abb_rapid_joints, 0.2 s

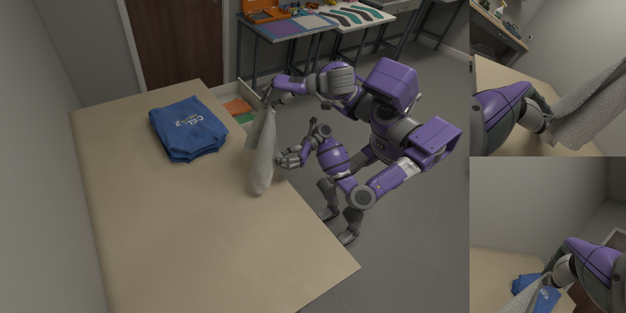R joints 163 -7 -83 33 37 -106 64, 677 -88 1196, 33 -37 -87, 58 -64 50, 0, tips 10 40 125, 19 49 125, 4 53 126, -13 47 122. L joints 98 3 -66 110 -25 -110 145, 610 -60 943, 90 -39 -20, -40 -92 0, 0, tips 15 -41 123, 21 -55 125, 4 -54 125, -12 -50 121. Torso joints 220. Base. Camera 1105 468 1697, -34 -60 -73, -88 48 2
T_ROB_R: MoveAbsJ [163.4,-7.5,-83.2,33.1,37.3,-105.7,64.3], vmax, fine, tool0;
T_ROB_R: g_MoveTo 0.0;
T_ROB_R: Set_thumb [10.3,39.7,124.8];
T_ROB_R: Set_index [19.4,49.3,125.2];
T_ROB_R: Set_middle [3.6,52.7,126.0];
T_ROB_R: Set_ring [-12.8,47.2,121.7];
T_ROB_L: MoveAbsJ [98.4,2.8,-65.7,109.5,-24.6,-109.8,145.4], vmax, fine, tool0;
T_ROB_L: g_MoveTo 0.0;
T_ROB_L: Set_thumb [15.2,-41.2,123.2];
T_ROB_L: Set_index [20.5,-54.6,125.5];
T_ROB_L: Set_middle [4.2,-53.5,124.5];
T_ROB_L: Set_ring [-12.4,-49.9,121.1];
Set_torso [219.9];
Set_base [0.0,0.0,0.0];

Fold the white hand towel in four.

T_ROB_R: g_MoveTo 0.6;
T_ROB_R: Set_thumb [17.3,65.2,114.0];
T_ROB_R: Set_index [19.5,35.2,118.9];
T_ROB_R: Set_middle [4.6,43.8,121.6];
T_ROB_L: Set_thumb [17.3,-59.3,116.2];
T_ROB_L: Set_index [19.8,-42.6,120.8];
T_ROB_L: Set_middle [4.6,-49.2,122.4];
T_ROB_L: Set_ring [-12.4,-49.0,121.1];
